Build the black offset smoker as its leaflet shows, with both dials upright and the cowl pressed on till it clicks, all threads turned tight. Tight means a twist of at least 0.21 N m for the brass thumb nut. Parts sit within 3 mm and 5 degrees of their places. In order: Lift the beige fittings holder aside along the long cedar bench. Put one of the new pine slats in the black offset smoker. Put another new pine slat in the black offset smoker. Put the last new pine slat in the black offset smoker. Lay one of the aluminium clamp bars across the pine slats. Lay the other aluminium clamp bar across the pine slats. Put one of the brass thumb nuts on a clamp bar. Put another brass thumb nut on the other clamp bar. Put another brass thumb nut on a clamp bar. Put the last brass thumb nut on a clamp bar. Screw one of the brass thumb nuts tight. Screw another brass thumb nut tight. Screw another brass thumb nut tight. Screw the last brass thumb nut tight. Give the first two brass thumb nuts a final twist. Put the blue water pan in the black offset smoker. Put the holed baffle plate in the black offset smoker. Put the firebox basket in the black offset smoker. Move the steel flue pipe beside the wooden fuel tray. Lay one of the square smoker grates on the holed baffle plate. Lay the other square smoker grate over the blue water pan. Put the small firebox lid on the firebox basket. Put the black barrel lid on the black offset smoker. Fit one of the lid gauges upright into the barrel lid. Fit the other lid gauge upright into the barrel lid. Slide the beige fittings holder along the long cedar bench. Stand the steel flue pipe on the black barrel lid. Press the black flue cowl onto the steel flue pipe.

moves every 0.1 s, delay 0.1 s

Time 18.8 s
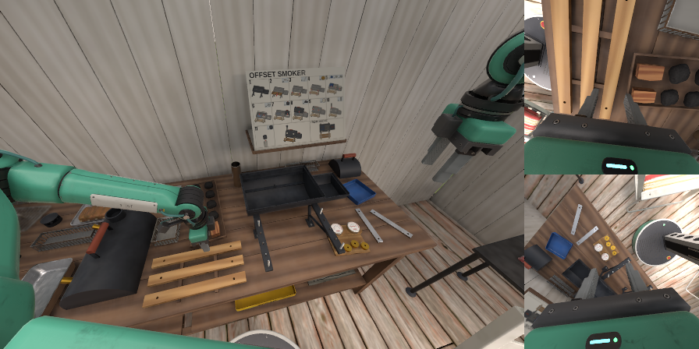C541 R596562324502600500472500404053e652526254 L449647328501600500477500597048e366554310 E506541

hold
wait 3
L500498499
hold
hold
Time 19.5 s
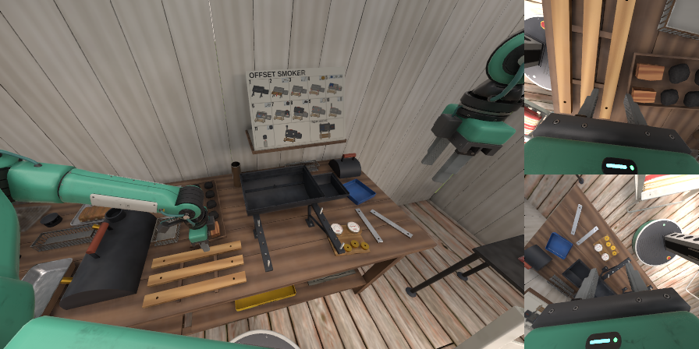C541 R596562324502600500472500404053e652526254 L449646328501600500477500597048e366553310 E506541

L499502499
L499513498
L500525498
L500533498500500501500
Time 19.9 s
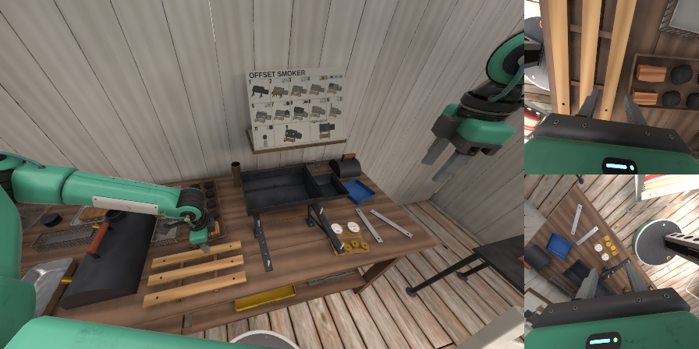C541 R596562325502600500472500404053e652526254 L449650328500600500477500597048e366555311 E506541

L500533498e511516510
L500526499e509511508
L500517499
L500508499
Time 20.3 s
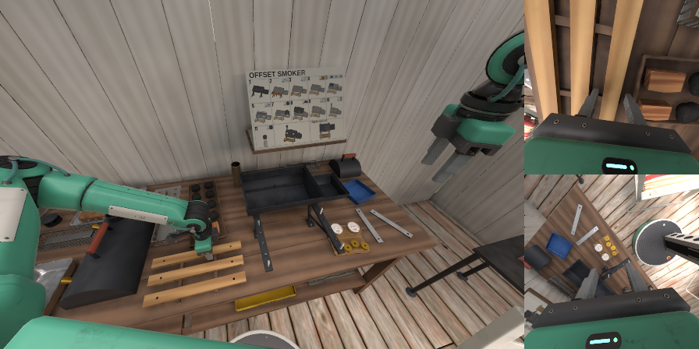C541 R596562324502600500472500404053e651525254 L449663328499600500477500597048e370561314 E506541

hold
L499499499
L499499499500499500460
L500500499500499500460
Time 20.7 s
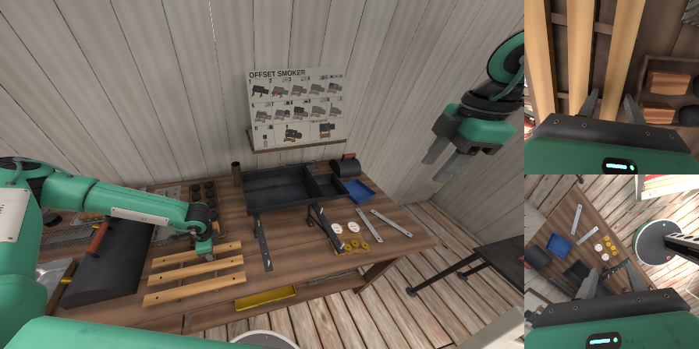C541 R596562324502600500472500404053e651525254 L449664328499600500477500597048e371562314 E506541

L500500499500500500460
L500499499500501500469
hold
hold
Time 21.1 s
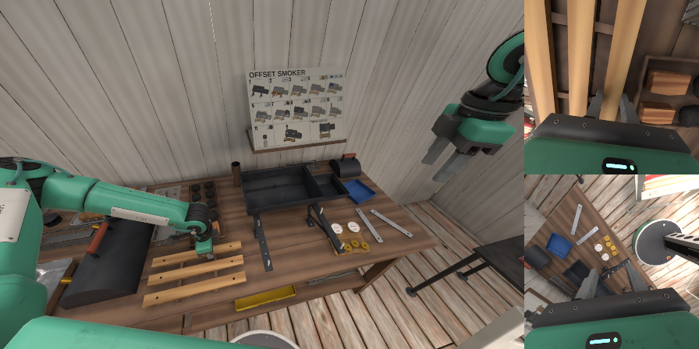C541 R596562324502600500472500404053e651525254 L449664327499600500477500597031e371562314 E506541

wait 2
L501485498
L503470495
Re499499502 L510460488e499481500
L518457480e506480505
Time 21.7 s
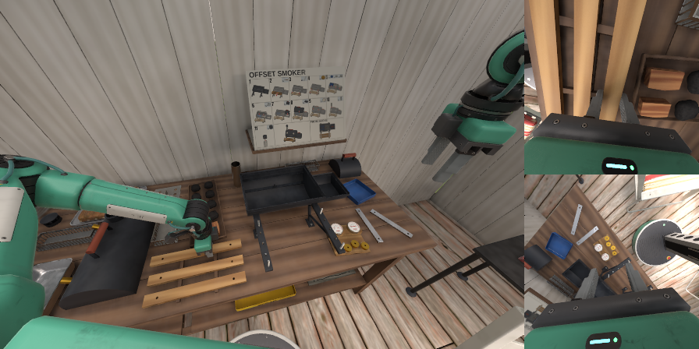C541 R596562324502600500472500404053e652525254 L450658327500600500477500597031e369559313 E506541

L524457476e512480510
L527460475
L530461478
L534464482
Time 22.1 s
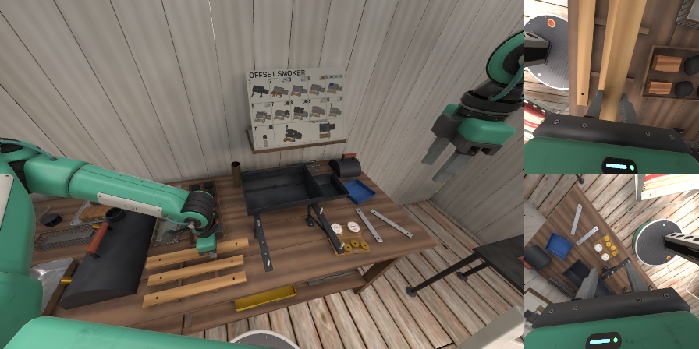C541 R596562325502600500472500404053e651525254 L461638317500600500477500597031e376549319 E506541

L541471491e540483525
L548480500e550486528
L552486507e553492526
L552490510e552496523
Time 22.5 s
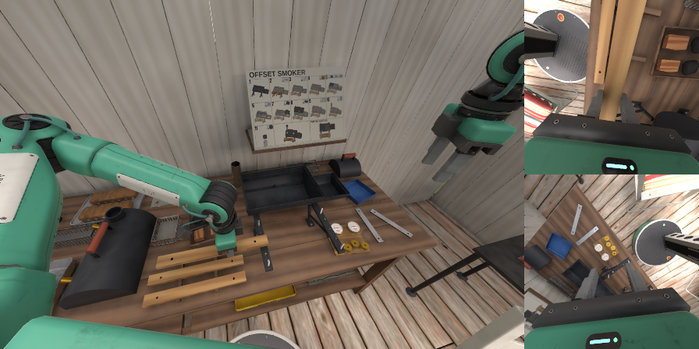C541 R596562325502600500472500404053e651525254 L477627314499600500477500597031e390544327 E506541

L551493512e549500519
L550494515e549500515
L549496518e548502511
L549495521e545502509
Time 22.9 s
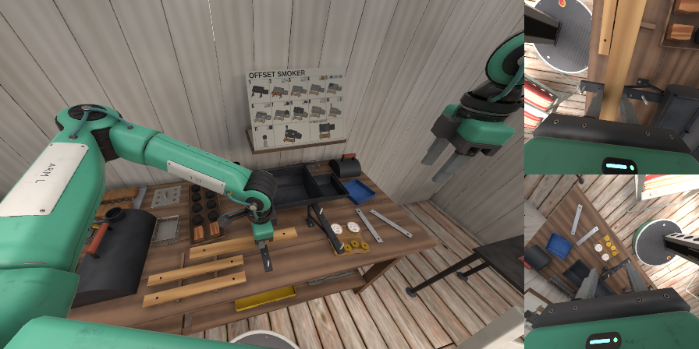C541 R595562324502600500472500404053e651525254 L499625319499600500477500597031e413543335 E506541

L548495523e542505507
L546496526e540506505
L544498527e539507503
L541497527e537506501
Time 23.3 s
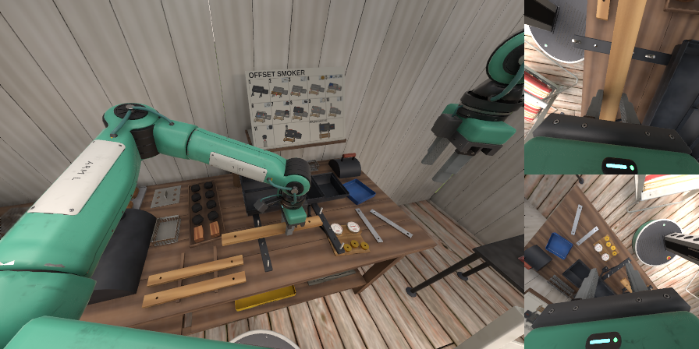C541 R595562324502600500472500404053e651525254 L520623330499600499477500597031e431544338 E506541

L533497522e533504499
L524498516
L512498508
hold
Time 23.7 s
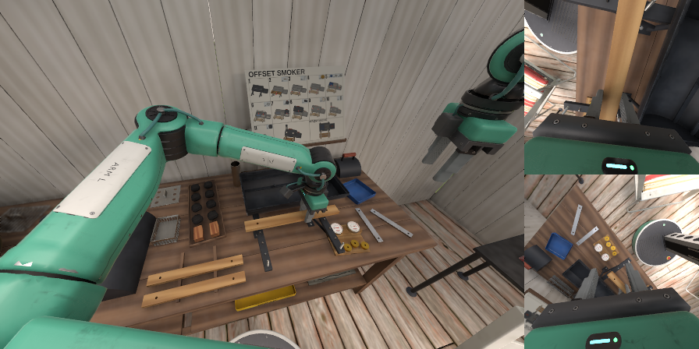C541 R595561324502600500472500404053e651525254 L535621339499600500477500597031e445545338 E506541

hold
hold
hold
hold
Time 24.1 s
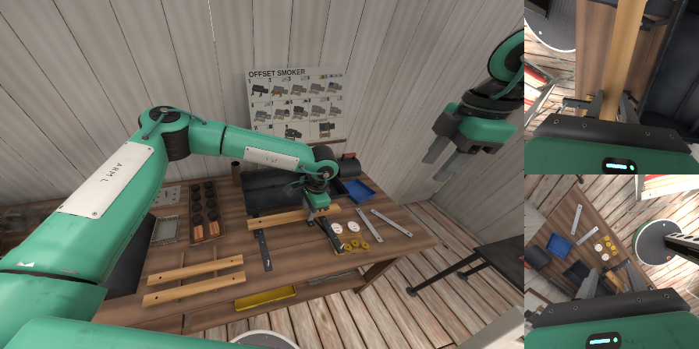C541 R595561324502600500472500404053e651525254 L536621340500600500477500597031e446545338 E506541

L499511499
L499522498
L499524498
L499520499
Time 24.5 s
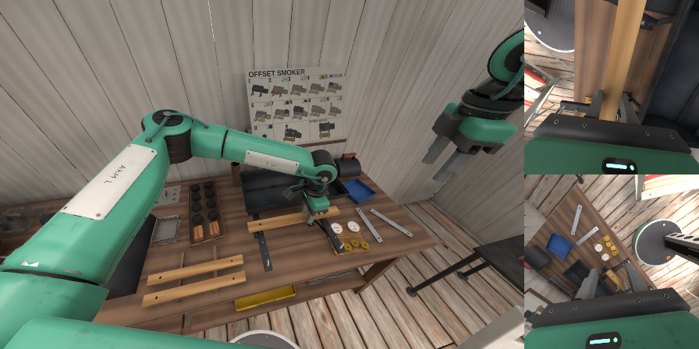C541 R595561324502600500472500404053e651525254 L536626340500600500477500597031e447548338 E506541

L499514499
L499509499
L499507499
L499507499
